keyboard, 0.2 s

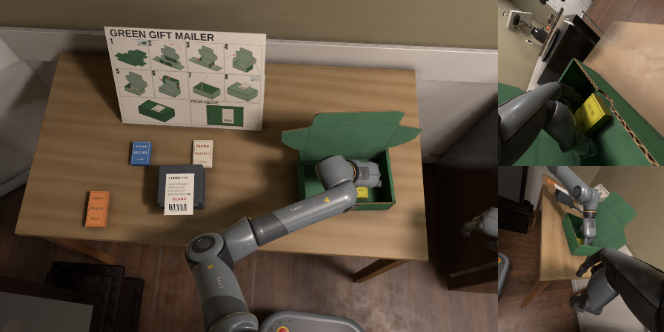R 535 1067 209, 0 100 -1, -75 0 66, 23, tips 17 19 124, 26 74 125, 6 44 74, -13 40 67. L 288 1189 396, -1 95 30, -100 0 -2, 55, tips 17 2 124, 28 -95 125, 6 -44 73, -13 -40 65. Base. Camera 1213, -1 94 35, 100 2 0

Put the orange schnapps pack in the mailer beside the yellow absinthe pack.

R> x1 L> middle 0 0 1 ring 0 0 1
